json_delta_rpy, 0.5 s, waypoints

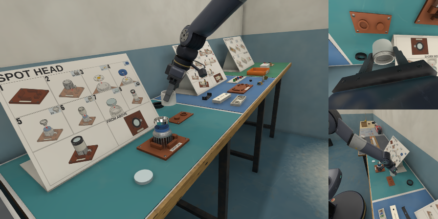R 668 37 99, 40 19 -90, -45 89 -1, 57. Base. Camera 188 565 308, 65 -67 -35, -74 -67 -8

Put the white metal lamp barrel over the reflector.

{"arm": {"position": {"x": -73.9, "y": 107.2, "z": 36.0}, "rotation": {"roll": -0.1, "pitch": 0.1, "yaw": 36.0}, "grip": 0.43}, "base": {"forward": 0.1, "left": -0.2, "turn_left": 0.0}}
